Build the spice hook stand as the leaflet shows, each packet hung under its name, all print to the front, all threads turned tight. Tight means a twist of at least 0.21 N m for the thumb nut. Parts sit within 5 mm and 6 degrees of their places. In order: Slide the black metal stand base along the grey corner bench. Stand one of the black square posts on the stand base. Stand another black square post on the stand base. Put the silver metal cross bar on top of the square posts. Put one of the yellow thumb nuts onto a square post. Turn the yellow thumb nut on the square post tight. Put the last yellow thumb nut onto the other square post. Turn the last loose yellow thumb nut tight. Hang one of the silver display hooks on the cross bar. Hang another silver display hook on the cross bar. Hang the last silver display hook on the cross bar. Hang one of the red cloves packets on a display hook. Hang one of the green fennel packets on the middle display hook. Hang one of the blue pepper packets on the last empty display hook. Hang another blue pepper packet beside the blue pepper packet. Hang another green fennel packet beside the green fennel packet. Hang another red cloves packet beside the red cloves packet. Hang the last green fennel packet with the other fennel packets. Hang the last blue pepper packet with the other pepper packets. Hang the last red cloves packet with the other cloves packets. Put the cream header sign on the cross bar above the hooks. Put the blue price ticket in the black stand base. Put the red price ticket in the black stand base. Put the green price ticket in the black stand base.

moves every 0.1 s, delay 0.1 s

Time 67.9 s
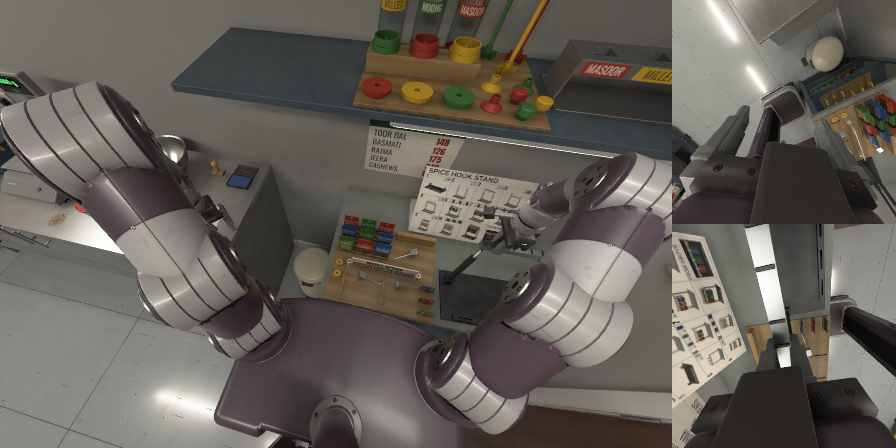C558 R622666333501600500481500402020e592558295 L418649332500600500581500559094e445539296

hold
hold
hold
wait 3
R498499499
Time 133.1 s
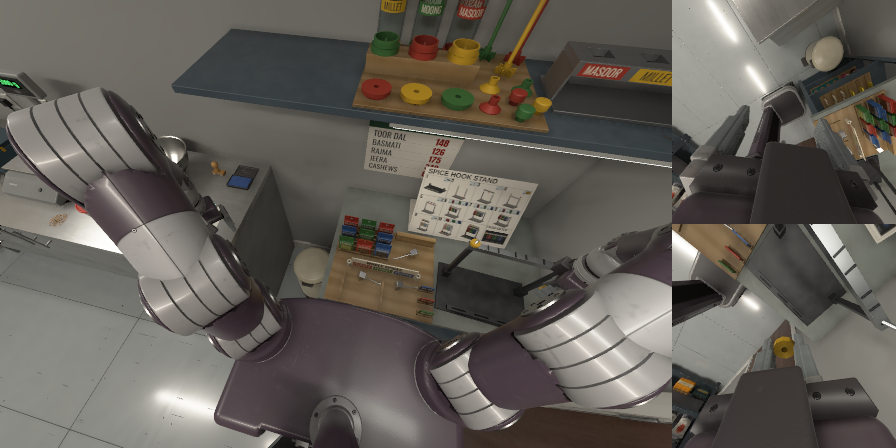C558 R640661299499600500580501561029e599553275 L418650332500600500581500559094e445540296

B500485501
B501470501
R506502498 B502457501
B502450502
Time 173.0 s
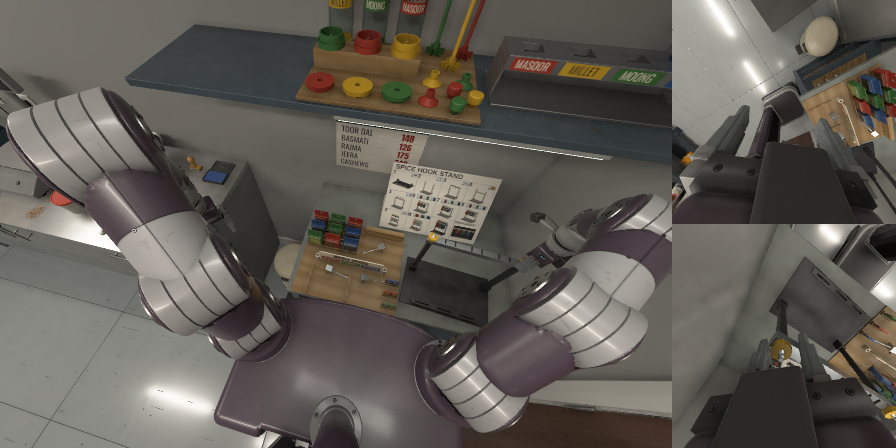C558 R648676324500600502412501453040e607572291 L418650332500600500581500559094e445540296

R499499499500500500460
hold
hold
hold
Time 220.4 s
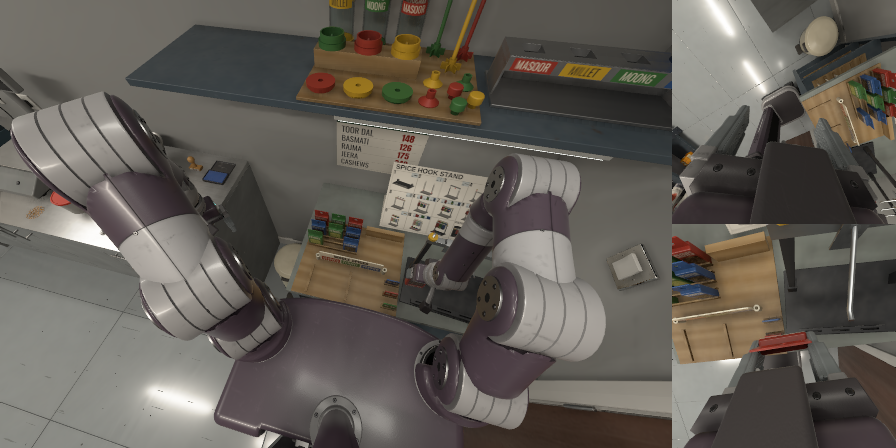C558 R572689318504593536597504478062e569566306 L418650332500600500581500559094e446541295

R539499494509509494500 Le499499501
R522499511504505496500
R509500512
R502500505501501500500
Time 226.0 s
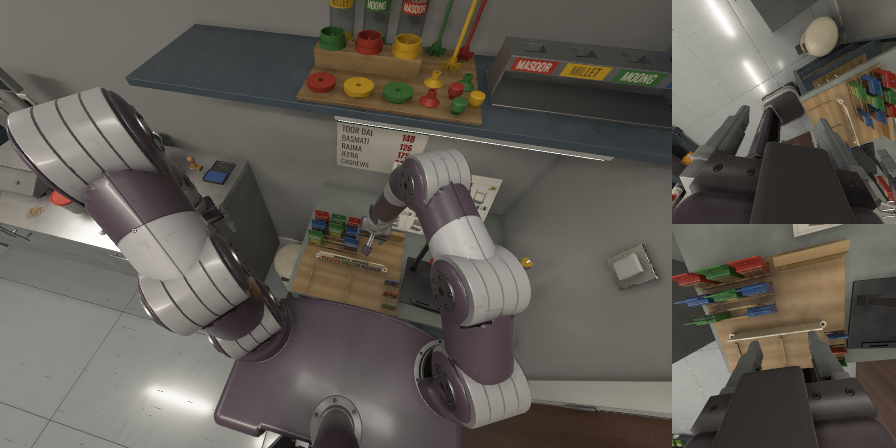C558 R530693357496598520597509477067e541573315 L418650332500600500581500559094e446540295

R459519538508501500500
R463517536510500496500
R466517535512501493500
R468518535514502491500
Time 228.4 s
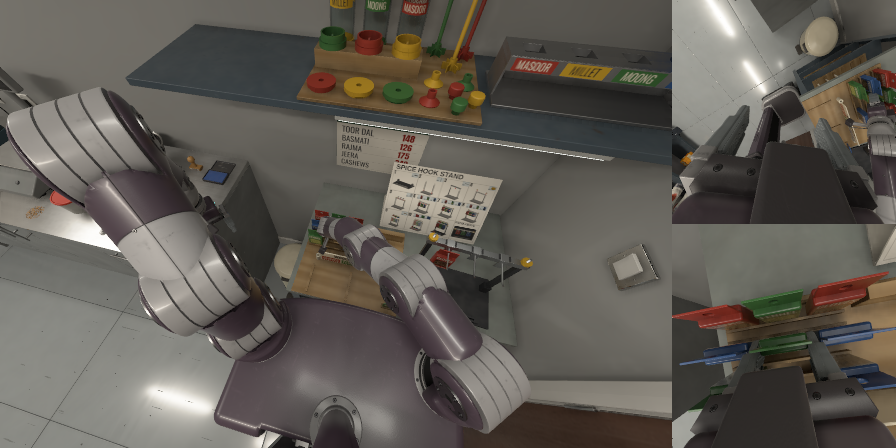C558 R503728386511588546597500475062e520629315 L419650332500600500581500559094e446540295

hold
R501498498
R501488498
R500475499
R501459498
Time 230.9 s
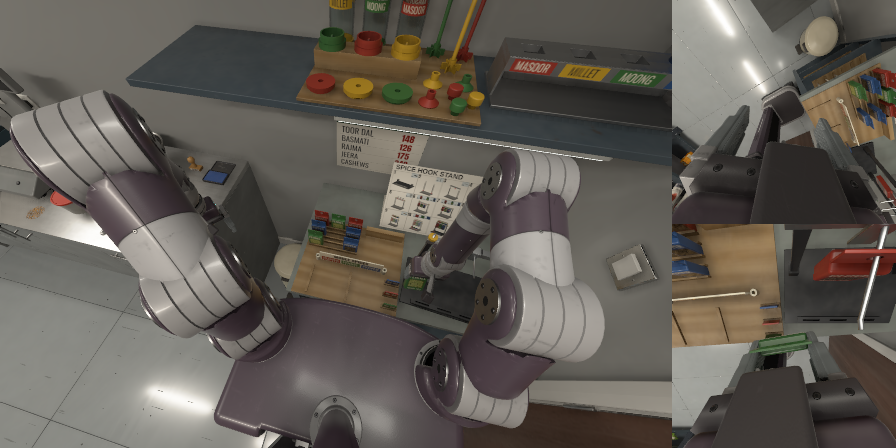C558 R571689318500599516599502484062e569563304 L418651332500600500581500559094e446540295

R558500474515510497500
R557499481517508494500
R553498489517506492500
R538498503511505493500
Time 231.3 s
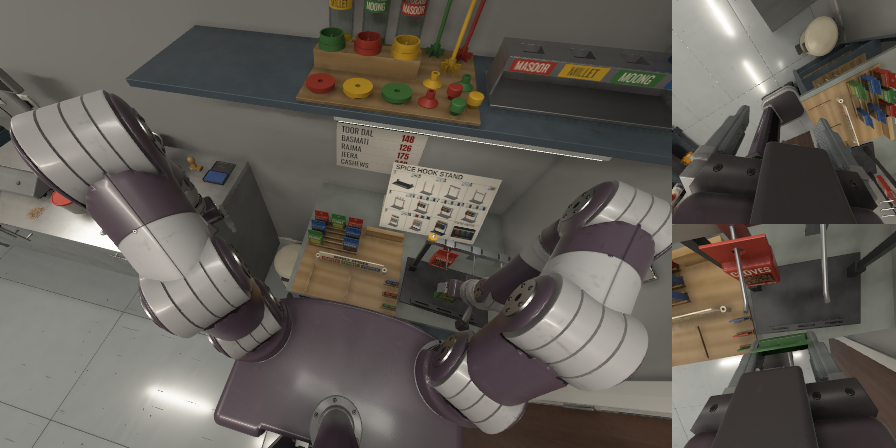C558 R595690307507593536596504473062e594567290 L418651332500600500581500559094e445540296

R521499513504504496500
R509499512501503498500
hold
R500499500
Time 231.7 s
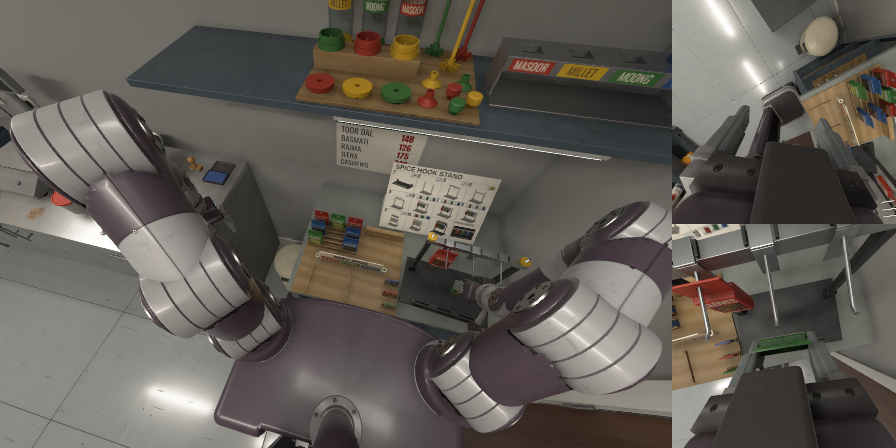C558 R606689311515588544595500468062e599569286 L418650332500600500581500559094e445540296

hold
R501499499
Re513502509
hold
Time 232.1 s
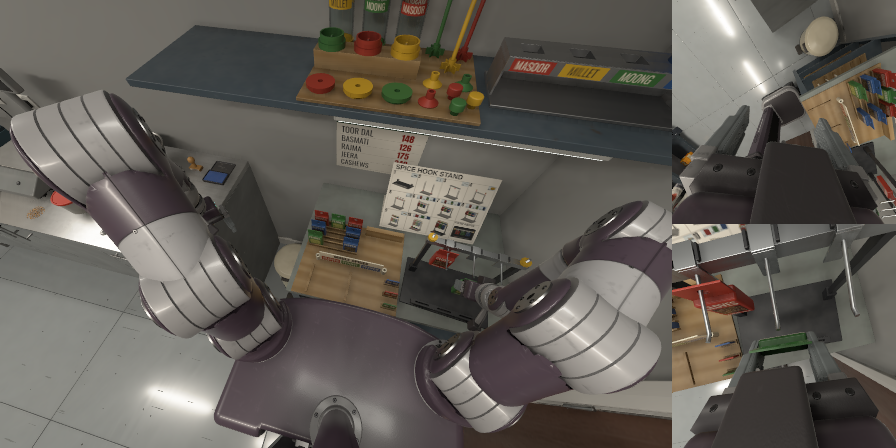C558 R607689311515588545595500467062e599569286 L418651332500600500581500559094e445540296

hold
Re510502506
Re510501506
Re510501506
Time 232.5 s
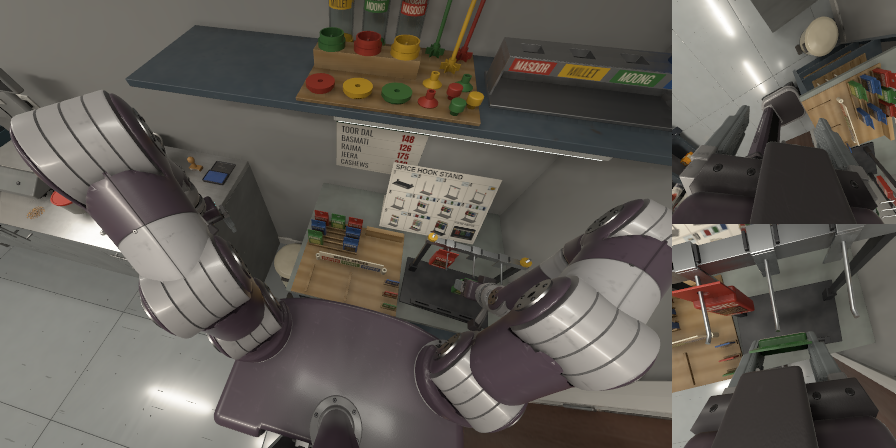C558 R607689311515588545595500467062e600569287 L418651332500600500581500559094e446540296

Re510501506
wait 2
R501499504
R502498509
R504499512
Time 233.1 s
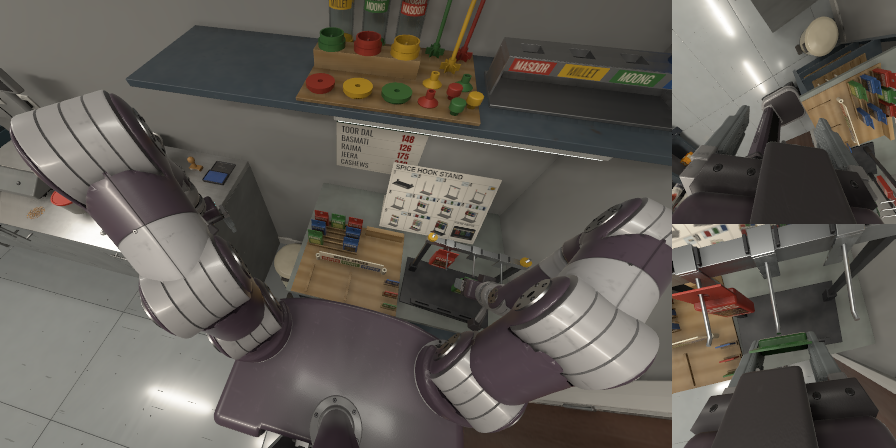C558 R607689312515588545595500467062e600569288 L418651332500600500581500559094e445540296

R504502513
R505502515
R507500518
R508499521
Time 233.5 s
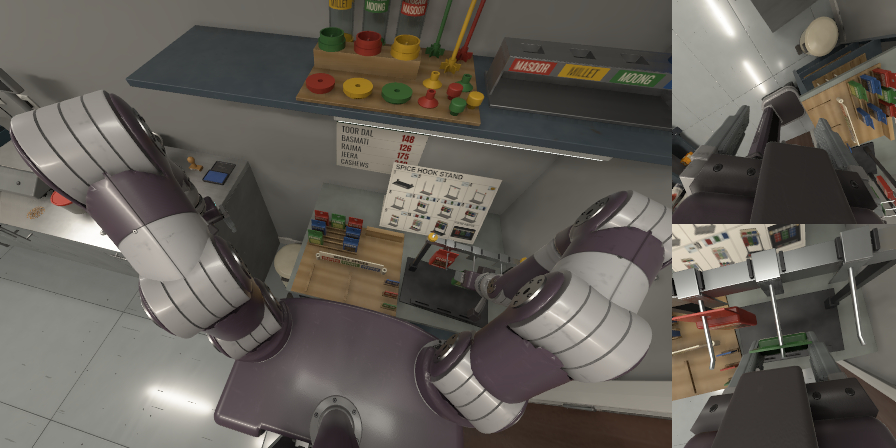C558 R609690319515588544595500467062e599570291 L418651332500600500581500559094e446540296

R507499522
R507499519
R505500514
R503500508
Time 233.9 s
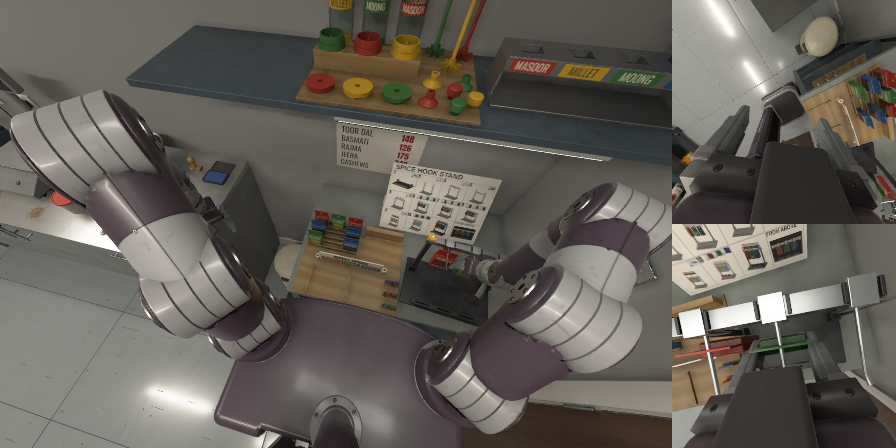C558 R612690328515588544595500467062e597571295 L418651332500600500581500559094e446540295

hold
hold
hold
hold
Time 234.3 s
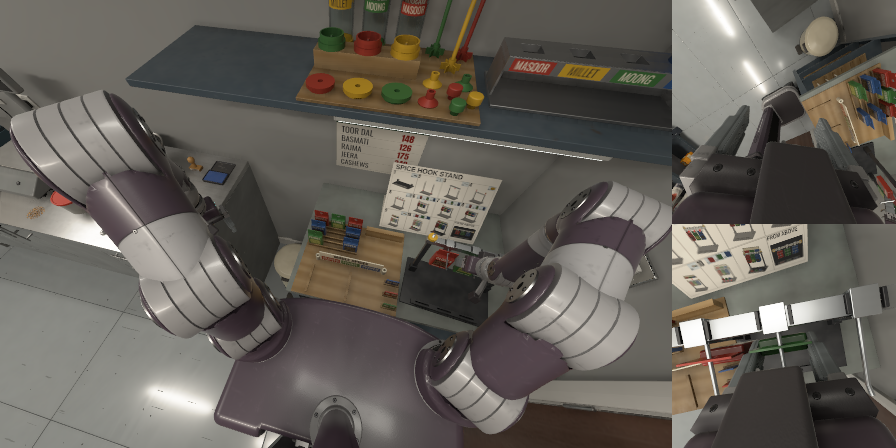C558 R613690329515588545595500467062e597571296 L418651332500600500581500559094e445540296

R500499499500500500510
R500499499500500500508
hold
hold
R499498498
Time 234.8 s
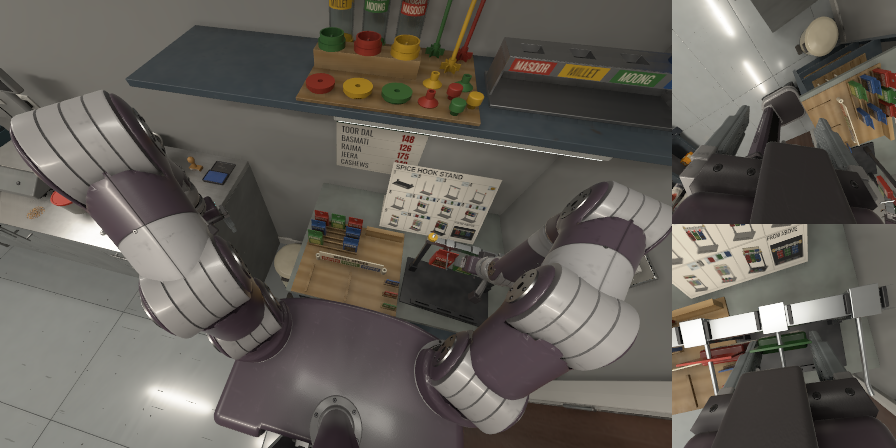C558 R613690329515588545595500467070e597571296 L418651332500600500581500559094e445540295

R498490494
R497481489
R495468484
R491460480500500500497
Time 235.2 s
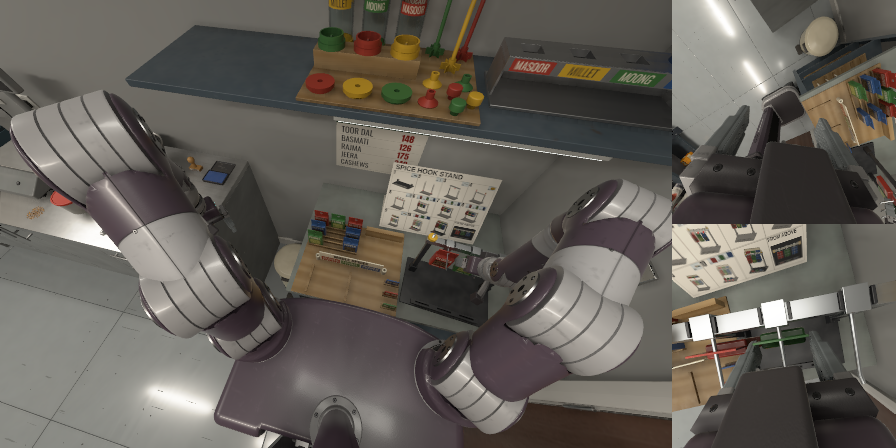C558 R612686327515588545595500467070e596567293 L418651332500600500581500559094e445540295

R482460483500498500500
R471466491499495501500
R459480506499492501500
R451494518498490501500
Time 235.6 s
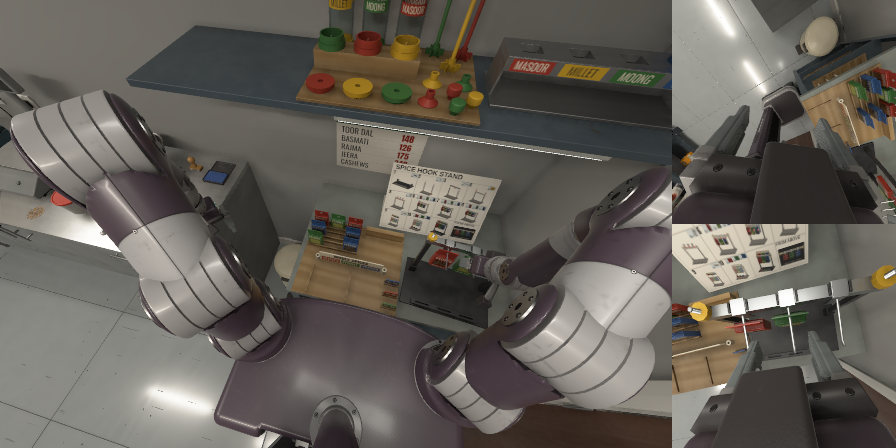C558 R604670321514588545596500470067e586551285 L418650332500600500581500559094e446540296

R449502523498489501500
R449506524498489502500
R451512525499491502500
R454518525499493501500
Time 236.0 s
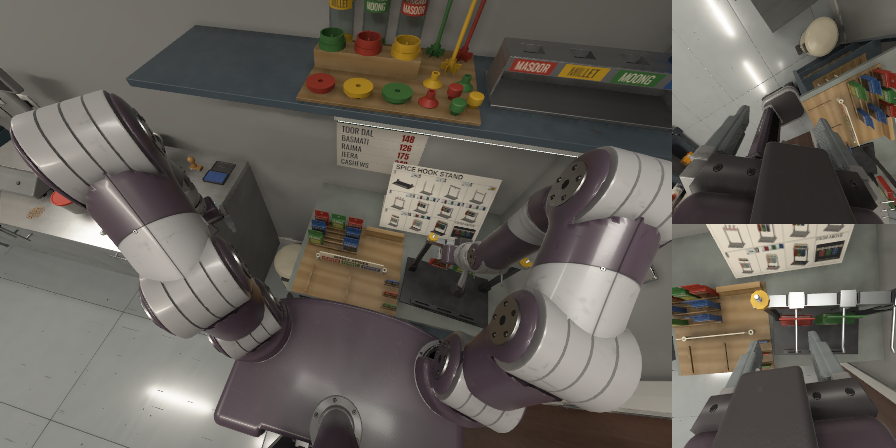C558 R583669330507590543599500485067e573550290 L418651332500600500581500559094e446540295

R457524525
R460528525500499500500
R463532526500501500500
R465533526501503500500
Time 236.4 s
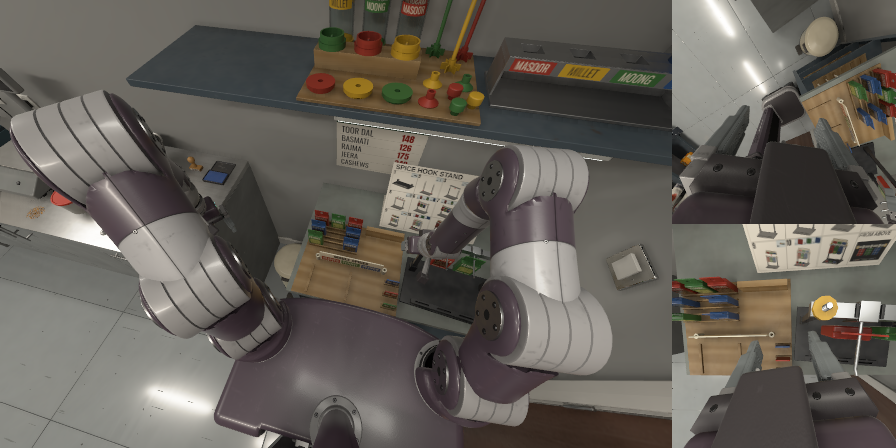C558 R564680341504591542600500490067e560560303 L418651332500600500581500559094e446540296

R465533526502504500500
R465532526502505500500
R466531525503505500500
R469529523503505500500
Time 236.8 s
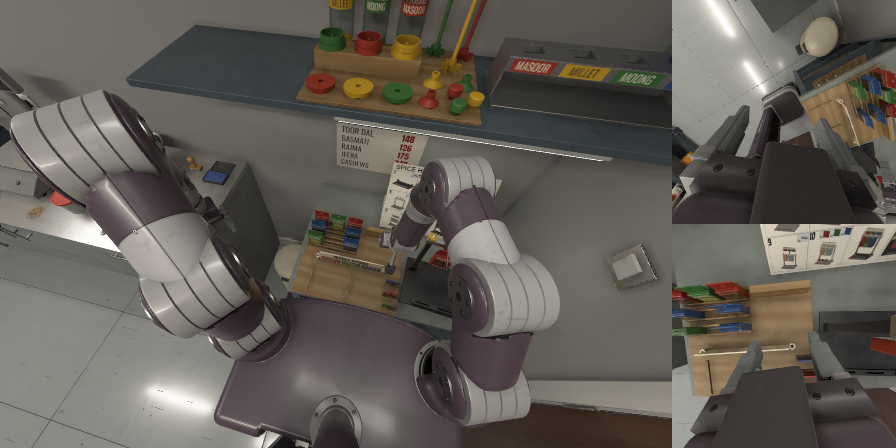C558 R549694353508590543599499484067e547575313 L418651332500600500581500559094e446540295

R476523518503505501500
R483516512503504501500
R491507506
R497502501
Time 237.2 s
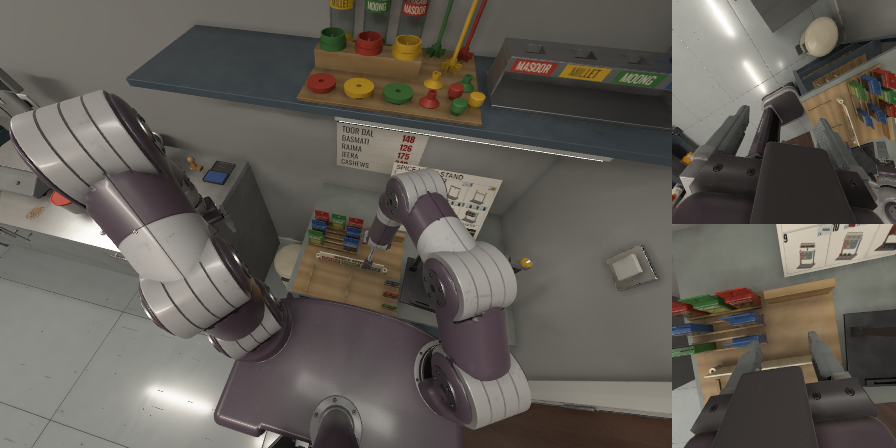C558 R539705361511589545597500476067e537587318 L419651332500600500581500559094e446540295

hold
hold
R501499500
hold
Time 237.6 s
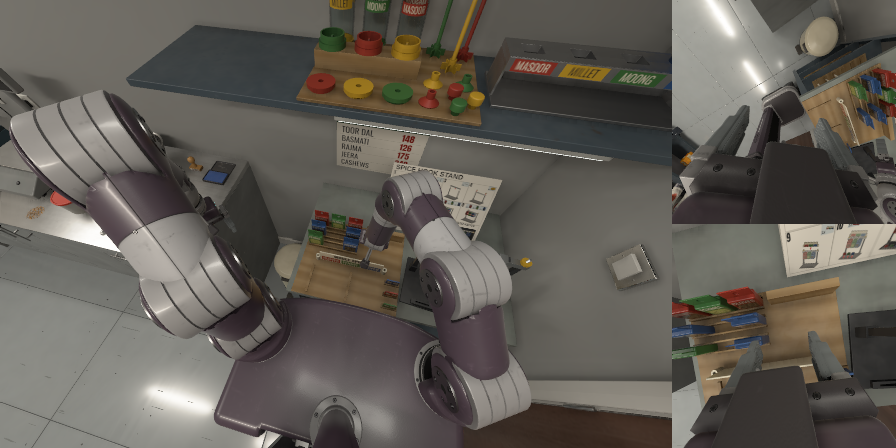C558 R538705362511588546597501476067e536587318 L418651332500600500581500559094e446540295

hold
hold
hold
hold
R501499498
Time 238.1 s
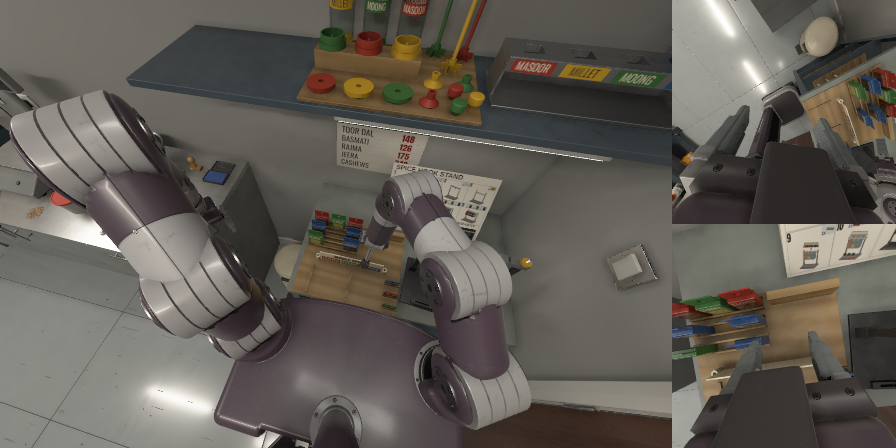C558 R538705362510588546597501476067e536587318 L418651332500600500581500559094e446540295

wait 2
B500501500
B500509500
B501523499
B501536499
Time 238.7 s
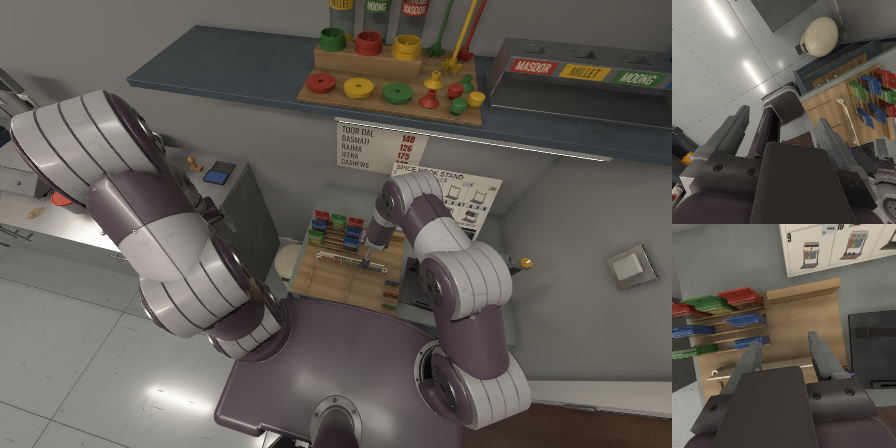C558 R537705362510588546597501477067e535587318 L418650332500600500581500559094e444540296

B501542499
B502541499
B502532499
B501516500
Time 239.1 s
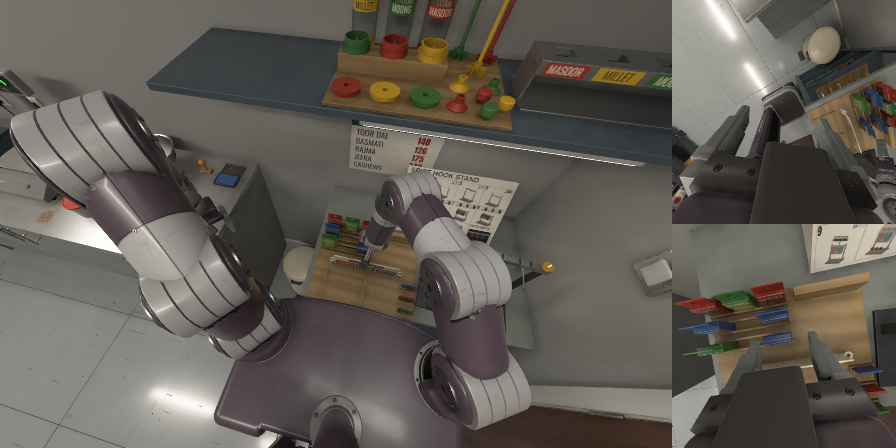C558 R538705362511588546597500477067e537587318 L419651332500600500580500559094e447540295

hold
hold
hold
hold
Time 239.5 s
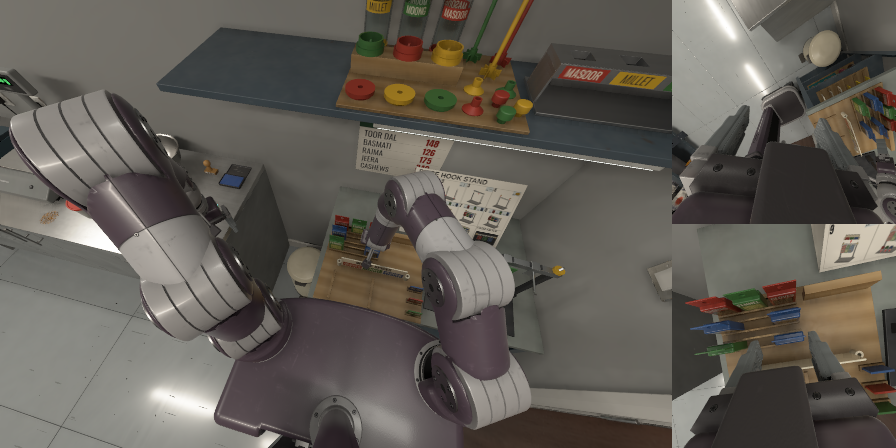C558 R539705362510588546597501476067e537587318 L420650331500600500581500559094e447540294

hold
hold
hold
hold
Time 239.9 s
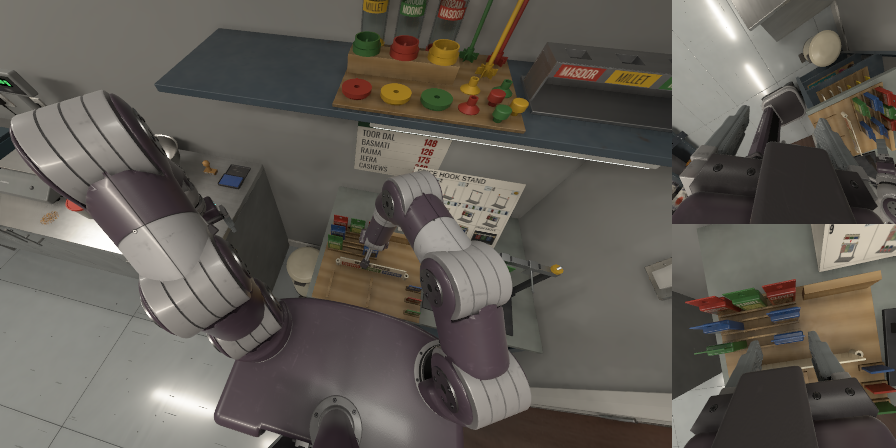C558 R538705362511588546597500477067e537587318 L419651332500600500581500559094e447540295

hold
R505505498
R506512498
R504516499
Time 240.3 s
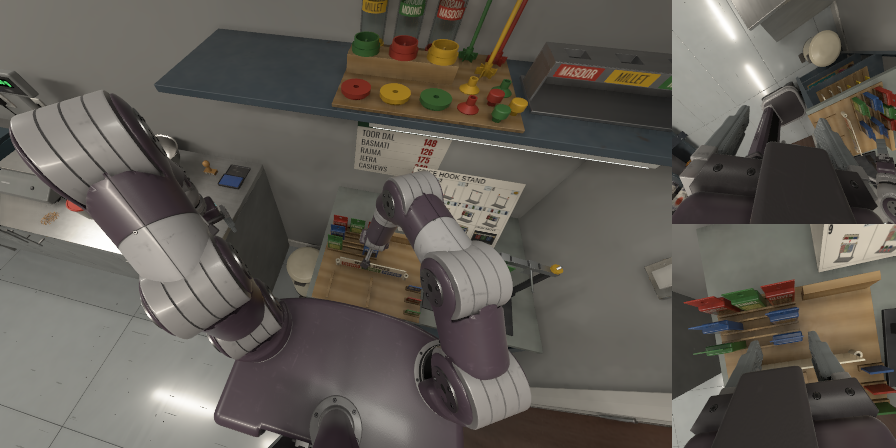C558 R538706362510588546597501477067e536588319 L418650332500600500581500559094e446540295

R501515499
R501508499
R501502498
hold
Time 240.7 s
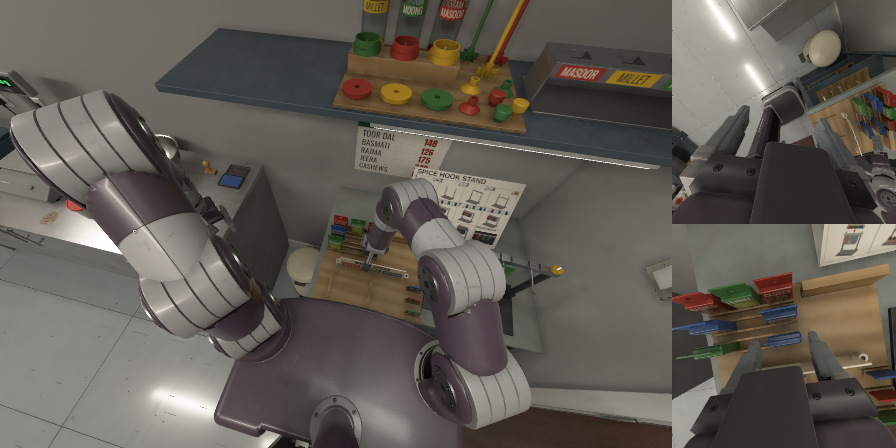C558 R540712362511588546597500476067e537594319 L419651332500600500581500559094e446540295

hold
hold
hold
hold
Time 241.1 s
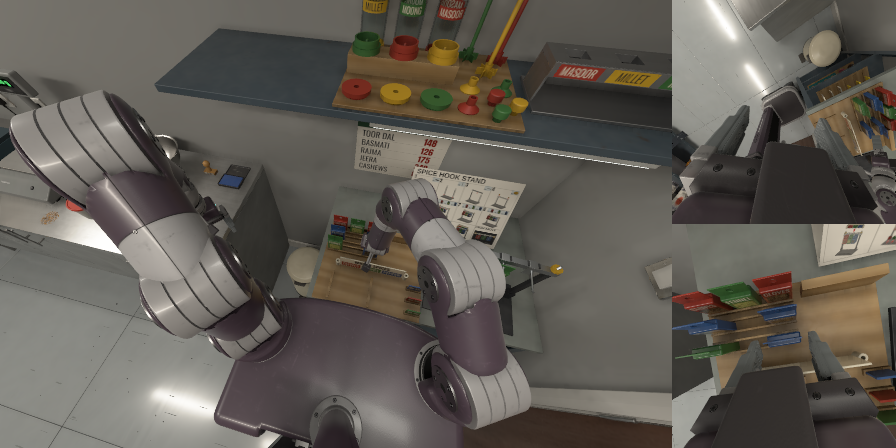C558 R539712362510588546597501476067e537594320 L418651332500600500581500559094e446540295

hold
R500499499
hold
hold
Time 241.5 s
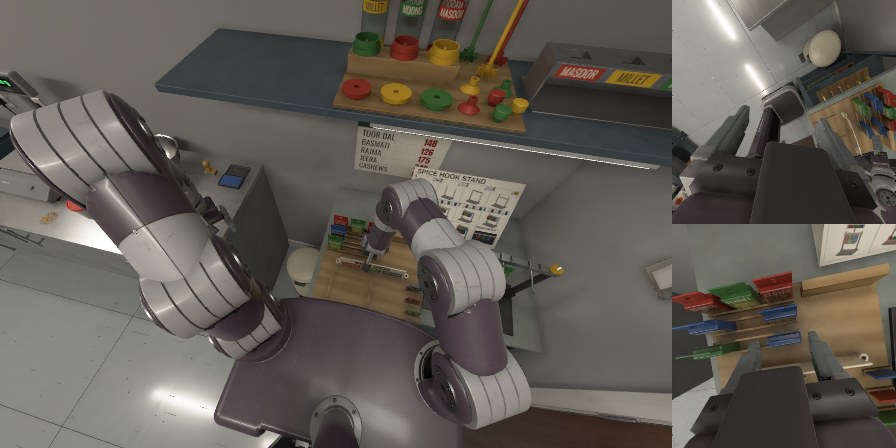C558 R539712362510588546597501476067e537594320 L418651332500600500581500559094e446540295

hold
R500501500500500499500
R499503501501500499500
R499507500
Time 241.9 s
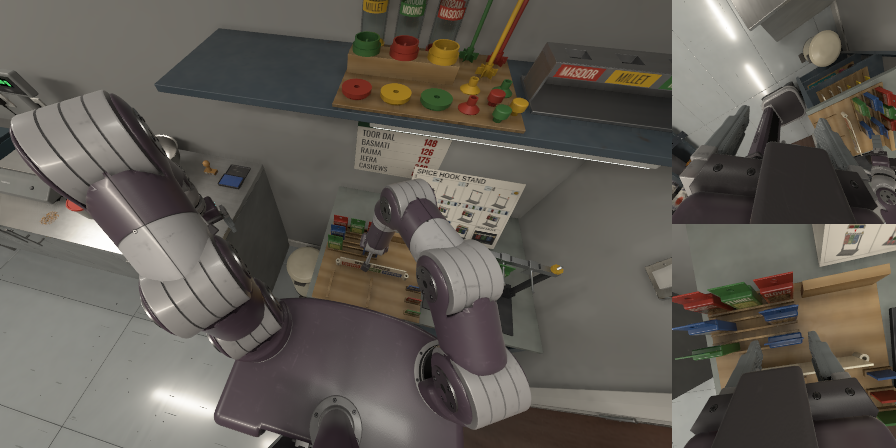C558 R539713362511588546597500477067e536595320 L418651332500600500581500559094e446540295

R501513499
R501519499
R501522498
R501521498
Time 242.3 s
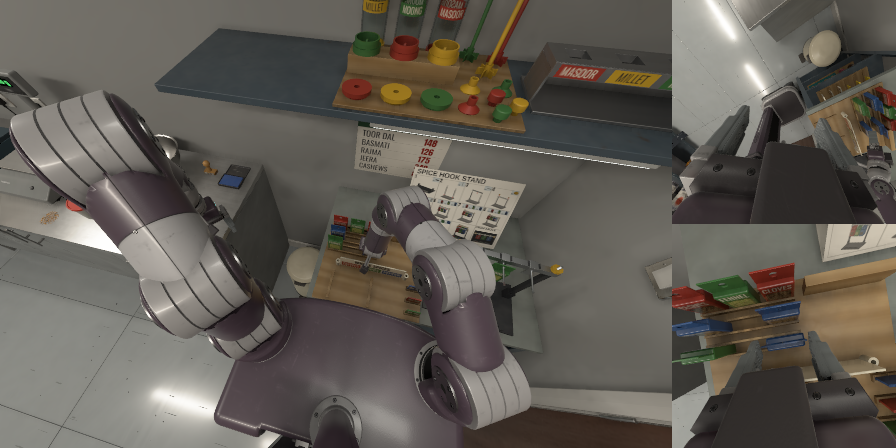C558 R539720363511588546597500476067e536601321 L419651332500600500581500559094e446540295

R501519499
R501514499
R500509499500500500495
hold
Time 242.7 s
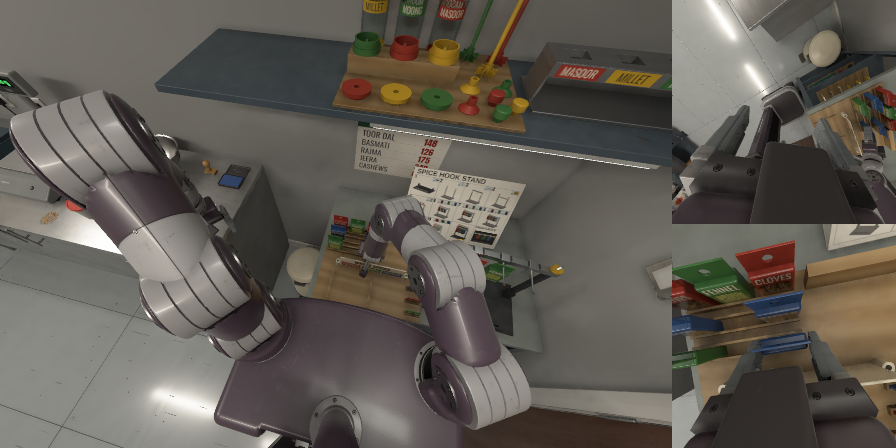C558 R539728363511588546597500476064e536609321 L418651332500600500581500559094e446540295

R501500498500500500495
R501499499
R501499499500500500495
hold
R501498499
R501489499
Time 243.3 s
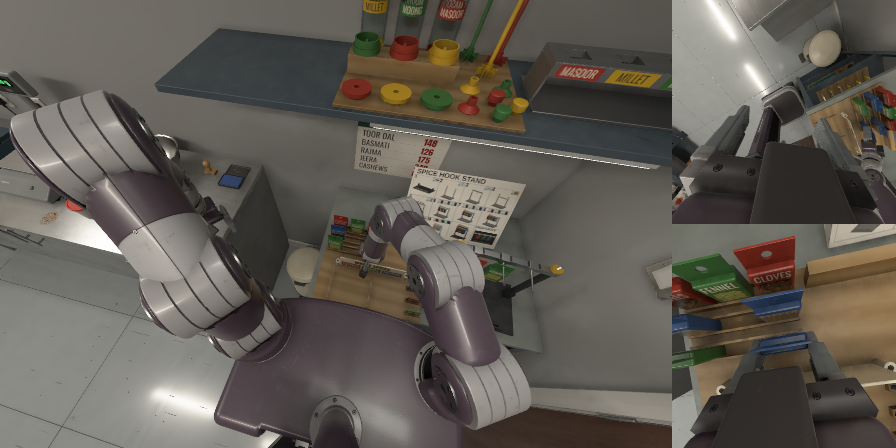C558 R539728363512588546597500477062e536610321 L419651332500600500581500559094e446540295

R500476499
R500461498
R501448498
R501440499
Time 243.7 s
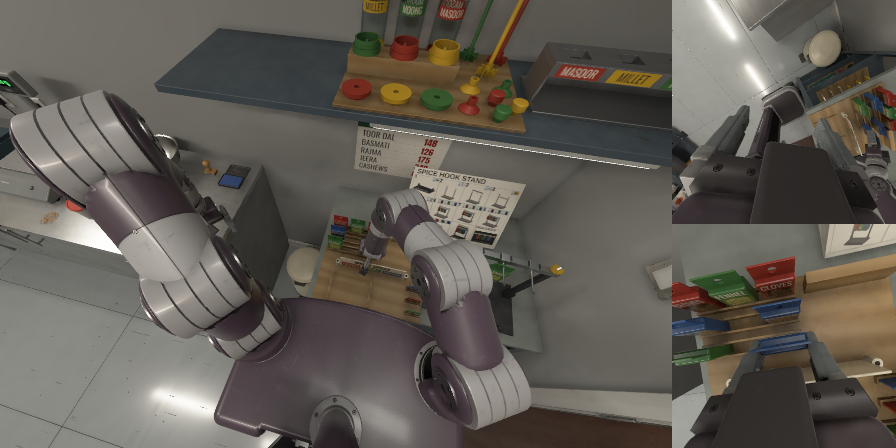C558 R539719362511588546597500477062e536600320 L418651332500600500581500559094e446540295

R503440497
R511446488499500500500
R521456477498499500500
R533475465497499499500
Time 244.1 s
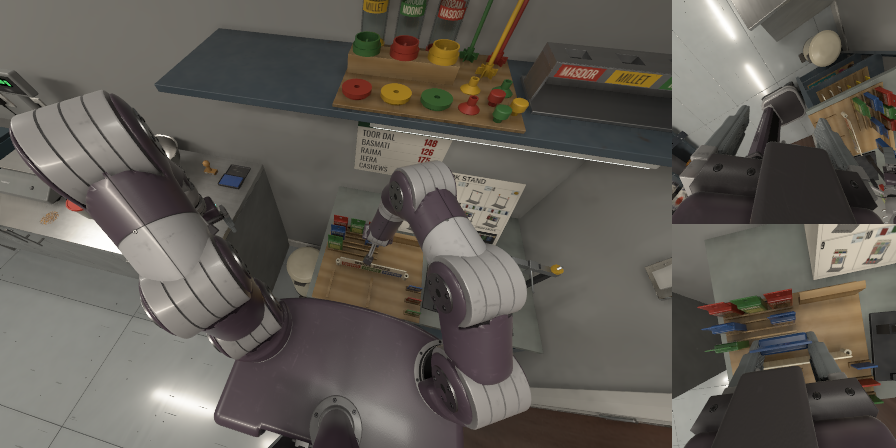C558 R541694360511588546597500477062e539576314 L419651332500600500581500559094e446540295

R542492456496500499500
R545499453496502499500
R546501453496503499500
R547501455496504500500
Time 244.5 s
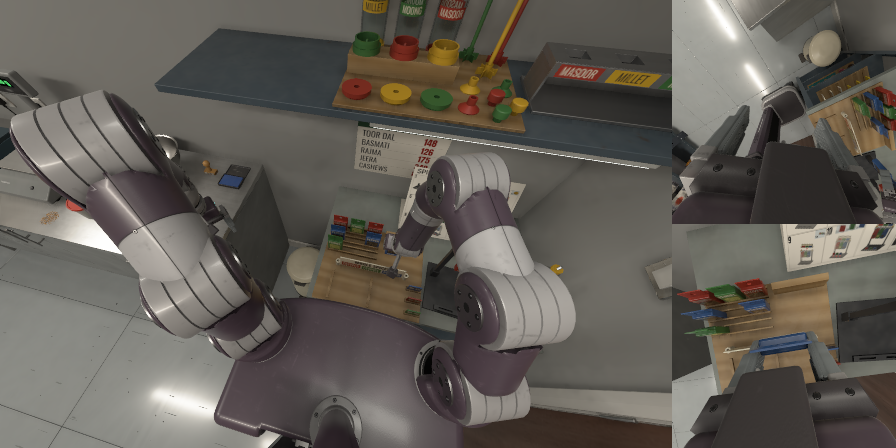C558 R556687344511590542597498477062e550567308 L418651332500600500581500559094e446540295

R548501456496505500500
R550501458496506500500
R552501460497507501500
R553501463498508501500
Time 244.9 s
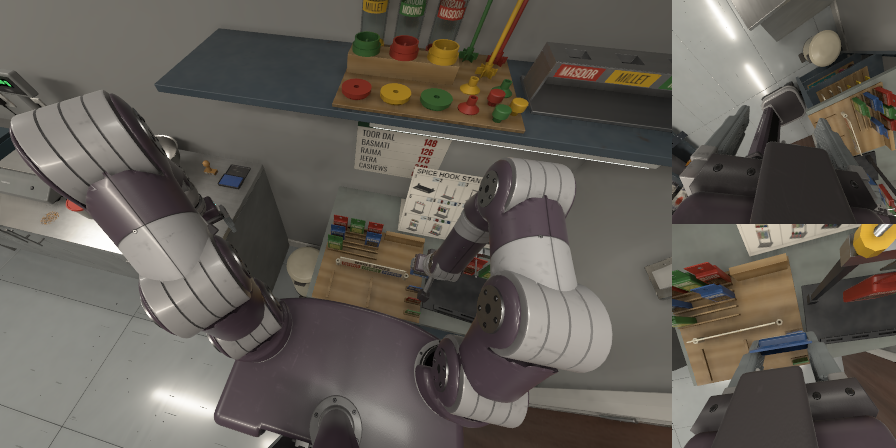C558 R577688326513592536596498471062e569565302 L418651332500600500581500559094e446540295

R555500466498508501500
R556500468499506502500
R556500471501504501500
R557501472502502500500
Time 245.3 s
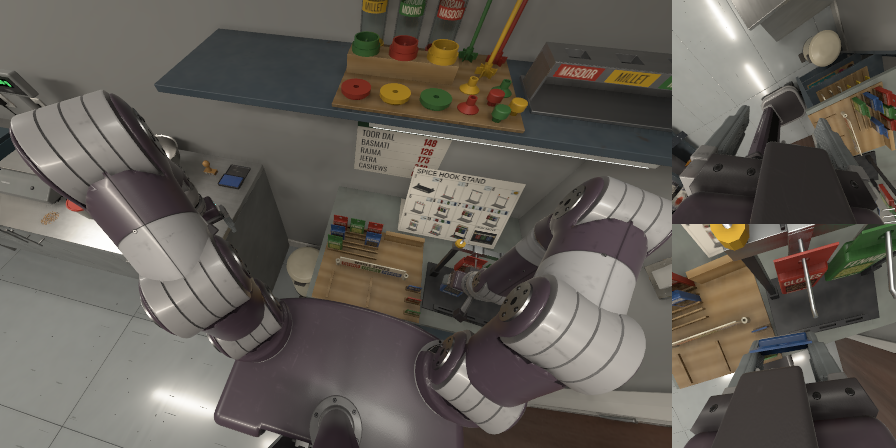C558 R600688311513593533592500462062e591565291 L418651332500600500581500559094e446540296

R557500472503501499500
R557500472504499498500
R557500474504497498500
R557499480505494497500
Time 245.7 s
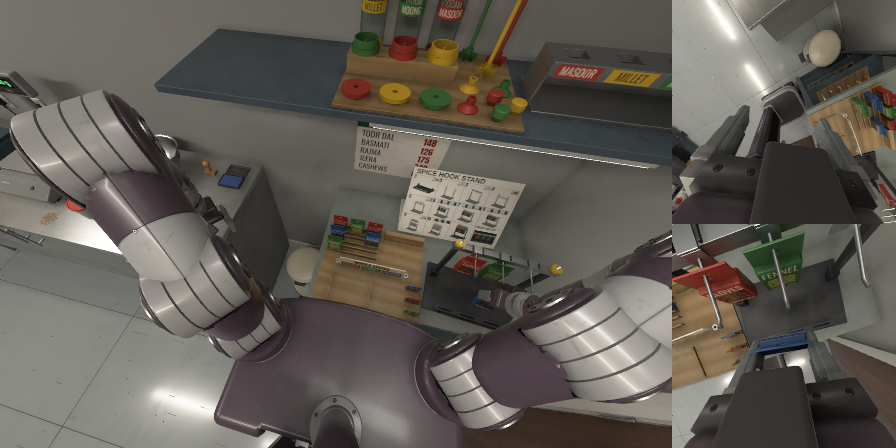C558 R624688300514592538592502461062e609567274 L418651332500600500581500559094e445540296

R552499488505493496500
R536500501503496496500
R520499513501501498500
R507499512
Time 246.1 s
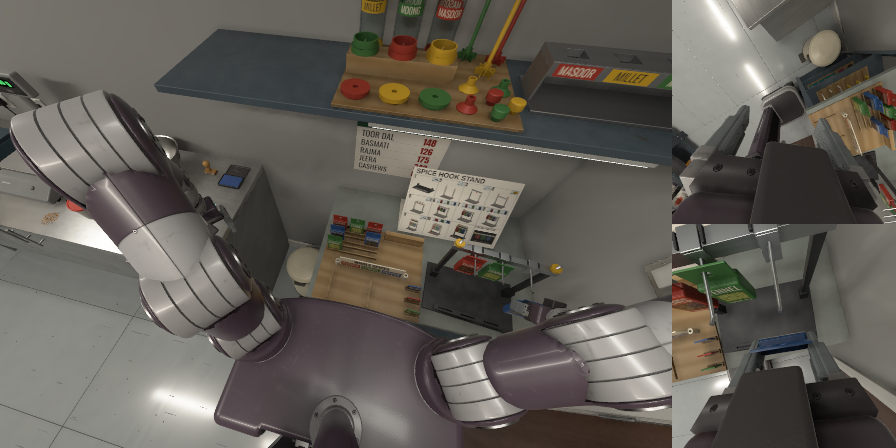C558 R645689295514588545595501469062e619571266 L418650332500600500581500559094e445540296

R501498505
hold
R500499499
hold
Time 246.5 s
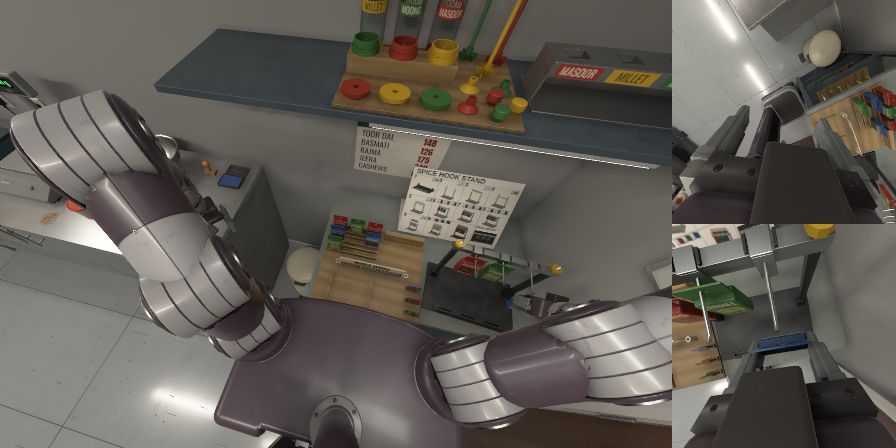C558 R648688298515588544595500468062e620571267 L418651332500600500581500559094e445540295

hold
hold
hold
hold
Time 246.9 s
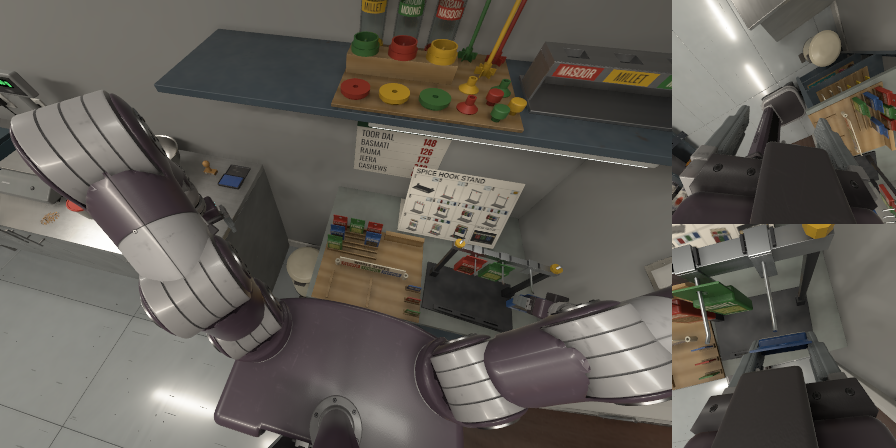C558 R648688298515588544595500468062e620571268 L418650332500600500581500559094e445540296

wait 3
R499499500
R498499500
hold
hold
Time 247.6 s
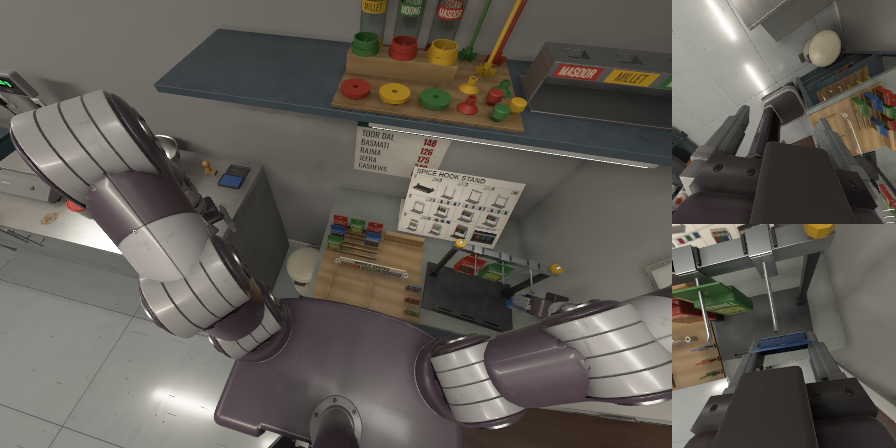C558 R647688299515588544595500468062e620571268 L418650332500600500581500559094e445540296

hold
R500499505500500499500
R501500510
R502501512500499499500
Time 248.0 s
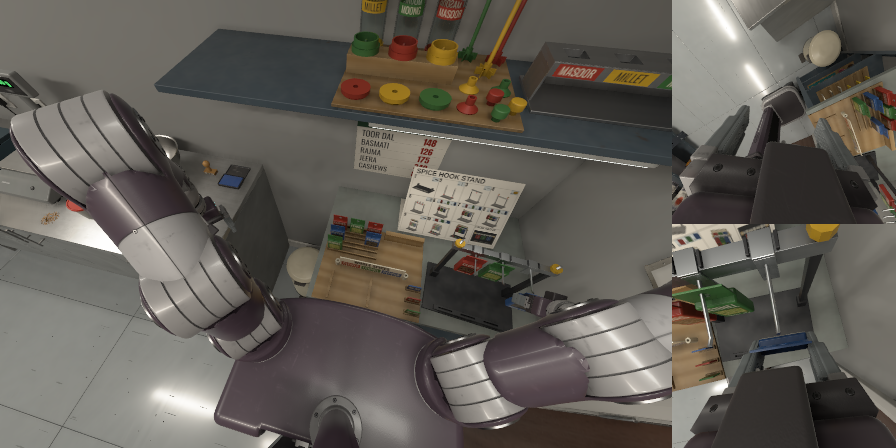C558 R647689300516588544595500468062e619571269 L418650332500600500581500559094e445540296

R503502513
R505502516
R506500519
R507499521
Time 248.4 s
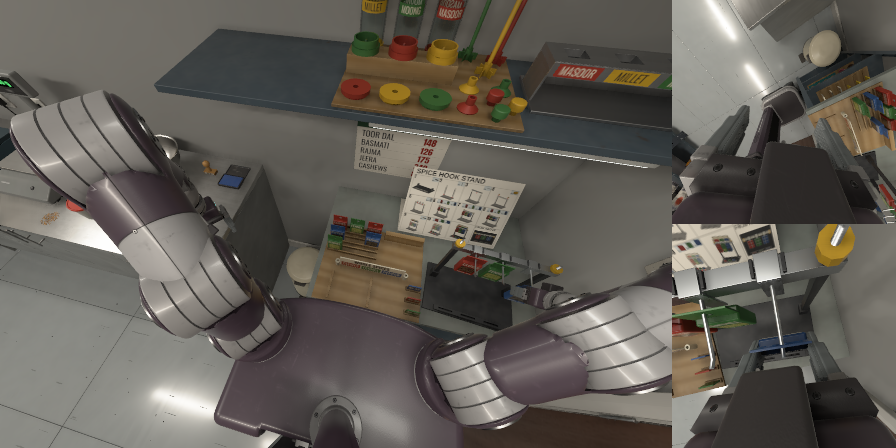C558 R649690307516588544595499468062e619573273 L418650332500600500581500559094e445540296

R507498522
R506499519
R504500515
R502499508
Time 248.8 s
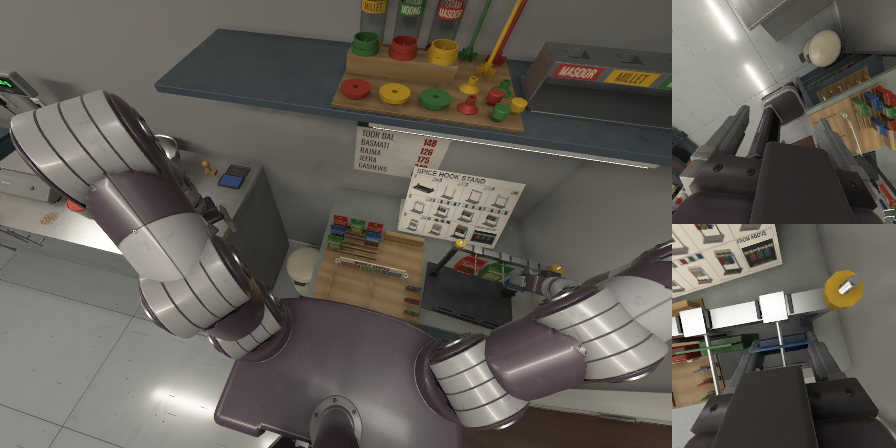C558 R652690316516588544595499468062e619575279 L418650332500600500581500559094e445540295

hold
hold
hold
hold
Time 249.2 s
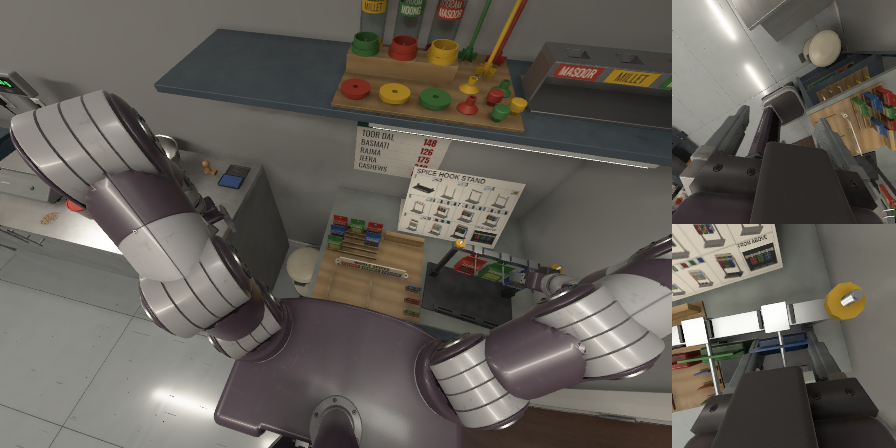C558 R653690317516588545595499468062e619575280 L418650332500600500581500559094e445540296

R499499499500500500510
R500499499500500500508
hold
R499499499
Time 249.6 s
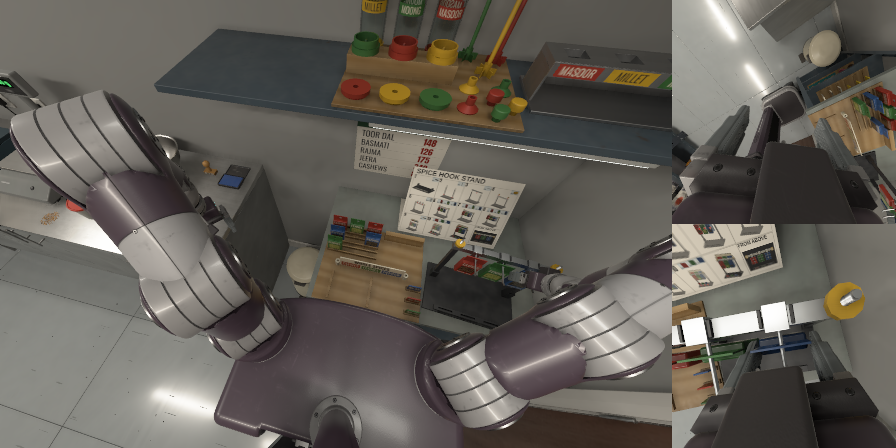C558 R653690317516588545595499468070e619575280 L418650332500600500581500559094e445540296

hold
hold
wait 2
R499498499
R498489494
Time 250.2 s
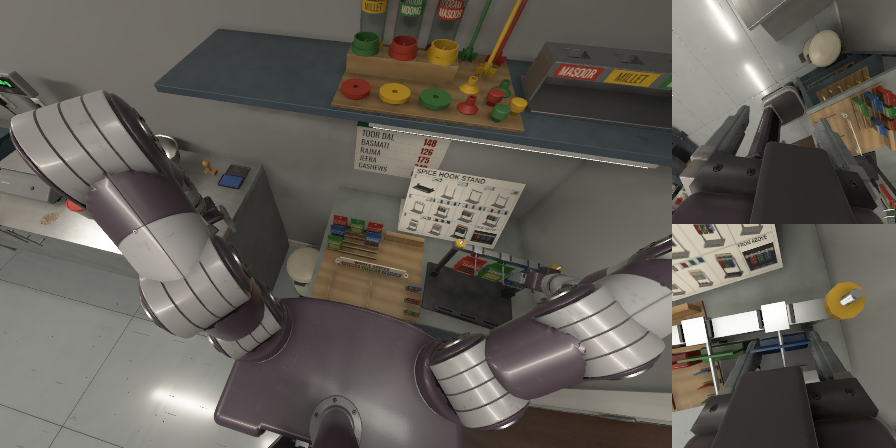C558 R653690317516588545595499468070e619575280 L418650332500600500581500559094e445540296

R496478488
R493463481
R487454477500500500497
R471460484499502501500
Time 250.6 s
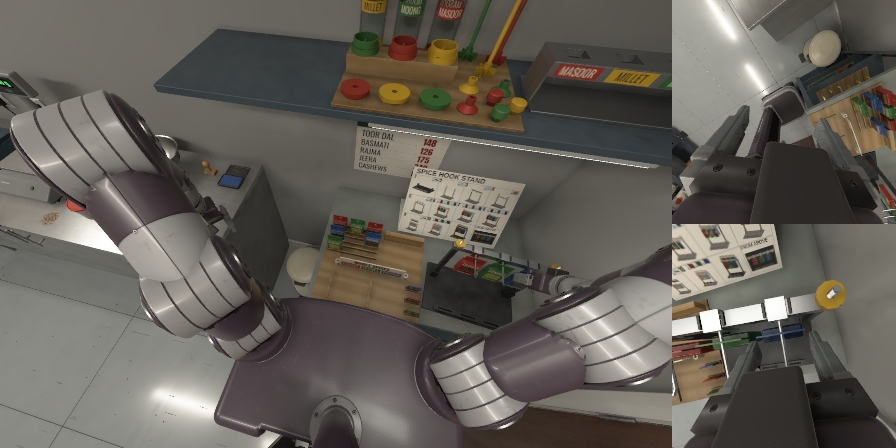C558 R651681312516588545595499468070e616567276 L418650332500600500581500559094e445540295

R454475497497502503500
R443490509496502503500
R438500516496501503500
R437505518497500502500
